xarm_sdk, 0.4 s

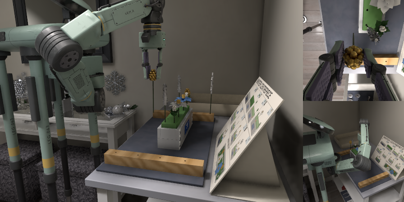R 502 45 292, -1 -1 -100, 99 17 -1, 29. Base. Camera 899 -707 383, -46 86 -22, 88 47 -3
arm.set_servo_cartesian([502.1, 45.3, 291.6, -179.5, 0.3, 99.5])
arm.set_gripper_position(205)
base.move(0.0, 0.0, 0.0)

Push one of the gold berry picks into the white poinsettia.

arm.set_servo_cartesian([527.1, 113.6, 284.2, -180.0, 0.0, 99.5])
arm.set_gripper_position(114)
base.move(-0.2, 0.0, 0.0)
